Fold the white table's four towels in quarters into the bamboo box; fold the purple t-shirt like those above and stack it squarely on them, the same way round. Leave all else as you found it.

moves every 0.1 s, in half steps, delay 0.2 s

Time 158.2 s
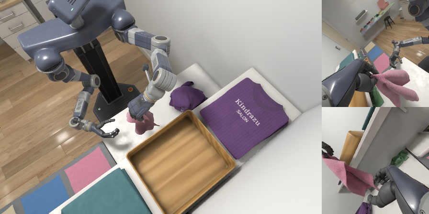C567 R434764334592490539539500408045t515517625i521577625m504577625r488577622l473580609e386780414 L476698329500600500589500545000t512449620i523442626m500446626r488452621l472450609e500683404

hold
hold
hold
hold
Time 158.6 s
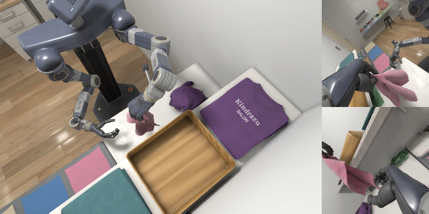C567 R434764334592490539539500408045t515517625i521577625m504577625r488577622l473580609e386780414 L476698329500600500589500545000t512449620i523442626m500446626r488452621l472450609e500683404

hold
hold
hold
hold
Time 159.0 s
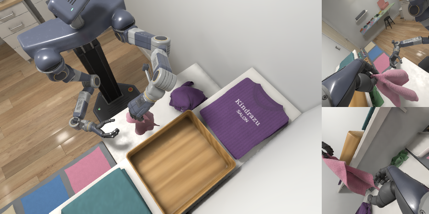C567 R434764334592490539539500408045t515517625i521577625m504577625r488577622l473580609e386780414 L476698329500600500589500545000t512449620i523442626m500446626r488452621l472450609e500683404

hold
hold
hold
hold
hold
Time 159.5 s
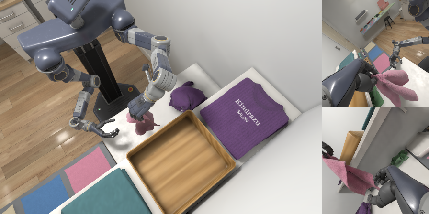C567 R434764334592490539539500408045t515517625i521577625m504577625r488577622l473580609e386780414 L476698329500600500589500545000t512449620i523442626m500446626r488452621l472450609e500683404

hold
hold
hold
hold
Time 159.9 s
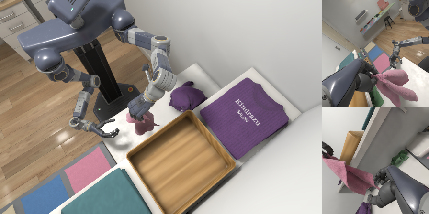C567 R434764334592490539539500408045t515517625i521577625m504577625r488577622l473580609e386780414 L476698329500600500589500545000t512449620i523442626m500446626r488452621l472450609e500683404

hold
hold
hold
hold
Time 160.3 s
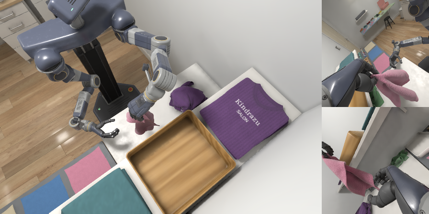C567 R434764334592490539539500408045t515517625i521577625m504577625r488577622l473580609e386780414 L476698329500600500589500545000t512449620i523442626m500446626r488452621l472450609e500683404

hold
hold
hold
hold
hold
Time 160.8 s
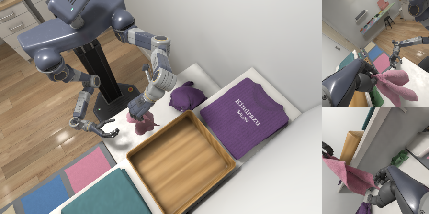C567 R434764334592490539539500408045t515517625i521577625m504577625r488577622l473580609e386780414 L476698329500600500589500545000t512449620i523442626m500446626r488452621l472450609e500683404

hold
L499498504500498500500
L499498504500494500500
L501500506500490500500
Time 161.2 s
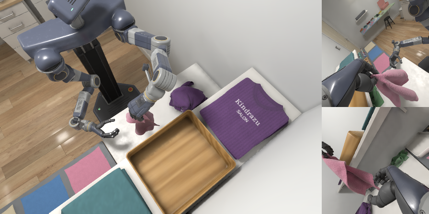C567 R434764334592490539539500408045t515517625i521577625m504577625r488577622l473580609e386780414 L476698330500600500589500545000t512449620i523442626m500446626r488452621l472450609e500683404

L500500508500488500500
L500498510500486500500
L502498511500484500500
L502498509500484500500
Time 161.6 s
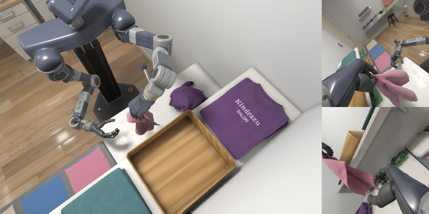C567 R434764334592490539539500408045t515517625i521577625m504577625r488577622l473580609e386780414 L476698330500600500585500552000t512449620i523442626m500446626r488452621l472450609e503684407

L500498510500484500500e515496522
L500498510500482500500e516494527
R498498501 L502498511500482500500
L502500511500482500500
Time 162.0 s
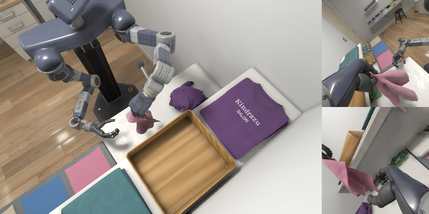C567 R434765334592490539539500408045t515517625i521577625m504577625r488577622l473580609e386780414 L477698332500600500578500562000t512449620i523442626m500446626r488452621l472450609e507684411

L502500509500484500500e513508515
L502498509500484500500e512514511
L500498508500482500500e510510509
L500498508500482500500e510508511
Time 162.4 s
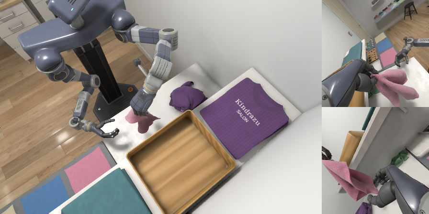C567 R434764334592490539539500408045t515517625i521577625m504577625r488577622l473580609e386780414 L478698334500600500568500573000t512449620i523442626m500446626r488452621l472450609e511684416

L500498510500484500500e510508511
L502498511500484500500e508508508
L502498509500482500500e508508510
L500498508500482500500e506506508
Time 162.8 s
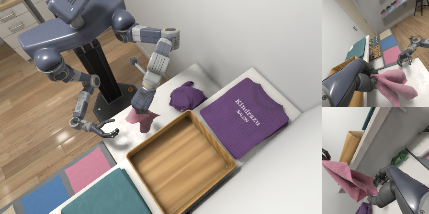C567 R434764334592490539539500408045t515517625i521577625m504577625r488577622l473580609e386780414 L478698336500600500559500581000t512449620i523442626m500446626r488452621l472450609e512685418

L500498510500484500500e506506508
L500498510500484500500e506508508
L502500509500482500500e507508506
L502500509500482498500e505506505
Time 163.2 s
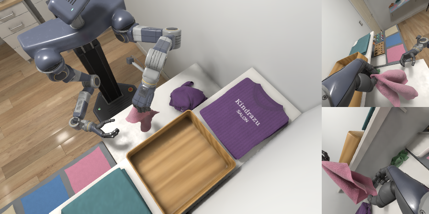C567 R434764334592490539539500408045t515517625i521577625m504577625r488577622l473580609e386780414 L479697337499600500548500588000t512449620i523442626m500446626r488452621l472450609e514687421

L500498510500484498500e505506505
L500498510500484500500e503506503
L500498508500482500500e503506503
L502498509500482500500
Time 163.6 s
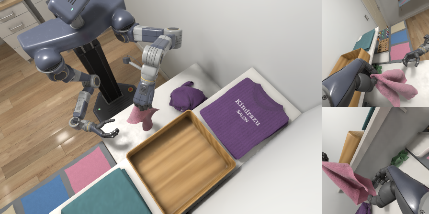C567 R434764334592490539539500408045t515517625i521577625m504577625r488577622l473580609e386780414 L479698339500600500534500594000t512449620i523442626m500446626r488452621l472450609e516688422

L502498511500484500500
L500498510500484500500
L500498508500482500500e501502502
L500498508500482500500e501510496
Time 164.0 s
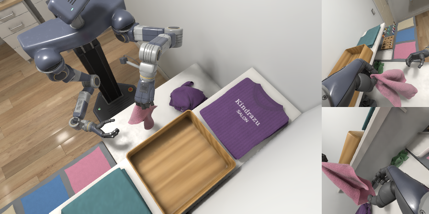C567 R434764334592490539539500408045t515517625i521577625m504577625r488577622l473580609e386780414 L480697341500600500522500598000t512449620i523442626m500446626r488452621l472450609e517688424

L500500508500484500500e501508496
L500498510500484498500e500504498
L502498511500482498500e500504498
L500500510500482500500e500504498
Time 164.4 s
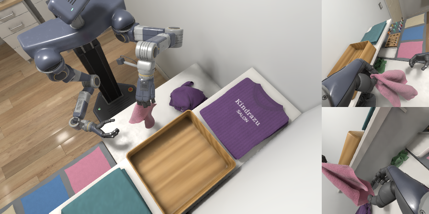C567 R434764334592490539539500408045t515517625i521577625m504577625r488577622l473580609e386780414 L480698342500600500510500599000t512449619i523442626m500446626r488452621l472450609e517689424

L500498508500484500500e500504498
L502498509500484500500
L500498508500482500500
L500498508500484500500
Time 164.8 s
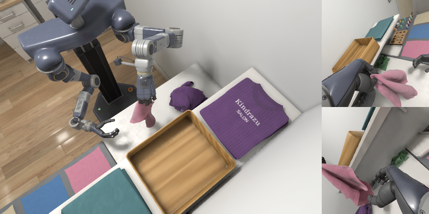C567 R434764334592490539539500408045t515517625i521577625m504577625r488577622l473580609e386780414 L481697344500600500495500600000t512449619i523442626m500446626r488452621l472450609e517690424

L500498508500488500500e499504496
L501498506500490500500e498506493
L499500504
L497500503500498498500
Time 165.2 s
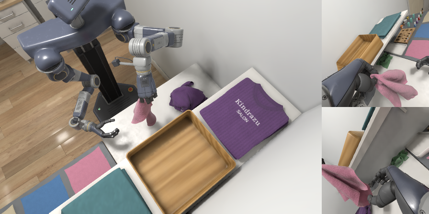C567 R434764334592490539539500408045t515517625i521577625m504577625r488577622l473580609e386780414 L481697345500600500486500599000t512449619i523442626m500446626r488452621l472450609e517689424

L497498503
hold
hold
hold
